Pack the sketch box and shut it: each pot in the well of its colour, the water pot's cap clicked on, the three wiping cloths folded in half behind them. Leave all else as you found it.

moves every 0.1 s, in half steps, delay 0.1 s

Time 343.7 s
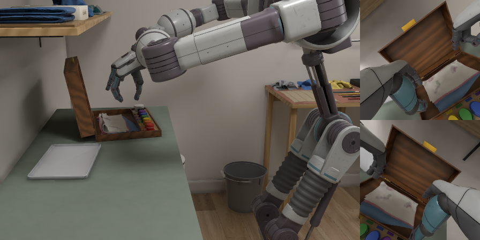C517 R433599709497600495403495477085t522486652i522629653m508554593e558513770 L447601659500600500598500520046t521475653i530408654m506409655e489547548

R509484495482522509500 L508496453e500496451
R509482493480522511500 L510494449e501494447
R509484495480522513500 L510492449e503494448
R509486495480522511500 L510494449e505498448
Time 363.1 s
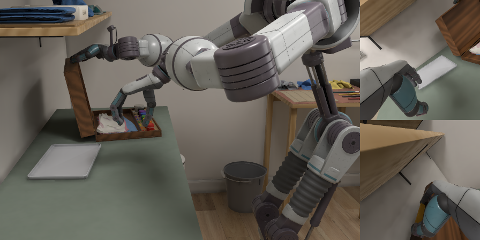C517 R388562674408531478477500597041t522515653i522599655m509554583e524564738 L462597564486599500599514502059t521482653i530402655m506402654e535537455

hold
Rm500501497
R504498501
R510498502
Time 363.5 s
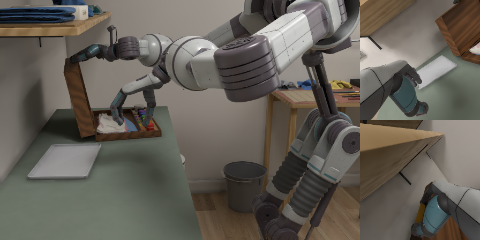C517 R388562674408531478477500597041t522515653i522599655m509555580e524564738 L462597564486599500599514502059t521482653i530402655m506402654e535537455

R520496503500500502500
R527494507
R537494508
R545494509e531502521
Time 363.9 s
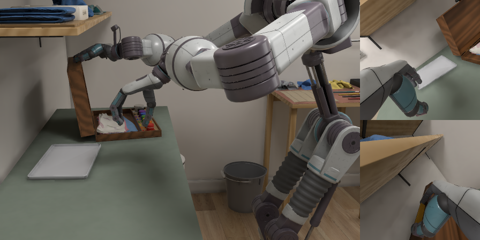C517 R394561675407530478477500597042t522515653i522599655m509555579e527564741 L462597564486599500599514502059t521482653i530402655m506402654e535537455

R551494510e537510520
R555494513500500498500e539506523 Le498492500
R559496514e538492529
R559498514501500496500
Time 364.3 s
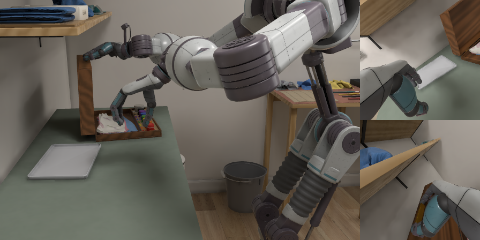C517 R404560678408531478477500597041t521515653i522599655m509555579e535564746 L462597564486599500599514502059t521482653i530402655m506402654e534536455

R559502514501500494500
R557504513
R557506513501500496500e534474530
R557508513501500494500e534470530
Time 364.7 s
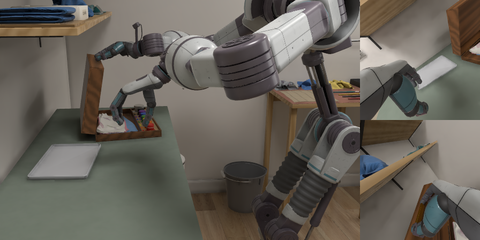C517 R416561681408534478477500597042t521515653i522599655m509555579e543560752 L462597564486599500599514502059t521482653i530402655m506402654e534536455

R557510511501500494500e534470530
R555514511501500494500e534472528
R555516513
R555518513501500494500
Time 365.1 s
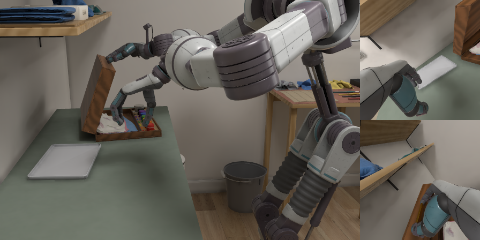C517 R428564684410537479477500597041t521515653i522599655m509555579e550554758 L462597564486599500599514502059t521482653i530402655m506402654e534536455

R553520511
R553522511501500494500
R549524510
R543522509501500496500
